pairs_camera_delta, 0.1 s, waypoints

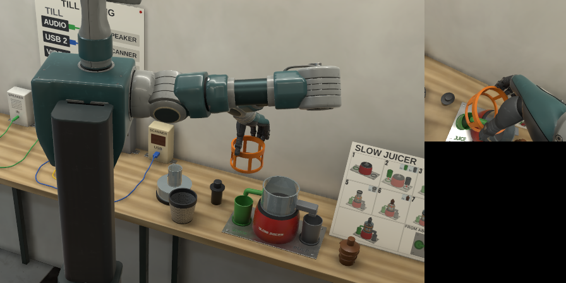R 103 5 1817, -5 84 54, 53 -43 73, 94, tips 15 -10 124, 21 99 125, 4 100 125, -13 97 122, -28 93 108. Base. Camera 1989, 6 -85 -52

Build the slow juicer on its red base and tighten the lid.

position x=+79 y=+34 z=-26 rotation rx=+0.0 ry=-0.3 rz=+0.0 grip=-14 thumb thumb_x=+0 thumb_y=+18 thumb_z=+4 index index_x=-1 index_y=-10 index_z=+2 middle middle_x=+0 middle_y=-6 middle_z=+0 ring ring_x=+0 ring_y=-2 ring_z=+0 little little_x=+0 little_y=+0 little_z=+0 | base forward=+0 left=+0 turn_left=+0.0
